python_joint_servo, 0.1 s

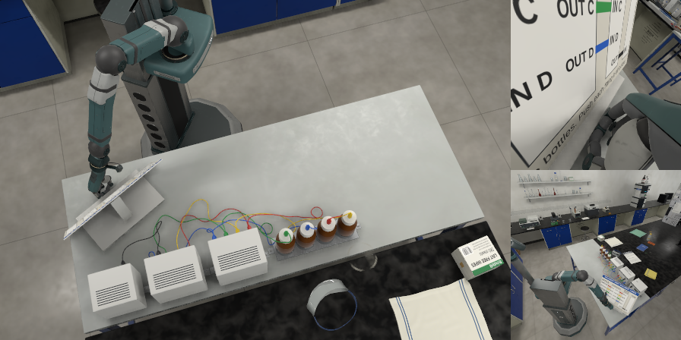R joints 102 54 98 2 14, -33 -569 -1, 18 13 -98, -39 -90 -19, 0, tips 18 40 106, 21 51 108, 6 44 66. Torso joints 661. Base. Camera 843 -1089 1943, -17 38 -91, 94 35 -3
arm.servo_j([1.773, 0.937, 1.708, 0.031, 0.249])
arm.gripper.move(0.000)
arm.move_thumb(0.018, 0.040, 0.106)
arm.move_index(0.021, 0.051, 0.108)
arm.move_middle(0.006, 0.044, 0.066)
torso.move(0.661)
base.move(0.000, 0.000, 0.000)

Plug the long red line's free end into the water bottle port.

arm.servo_j([1.742, 0.938, 1.707, 0.031, 0.245])
arm.move_thumb(0.018, 0.046, 0.104)
arm.move_index(0.021, 0.045, 0.105)
arm.move_middle(0.006, 0.044, 0.063)
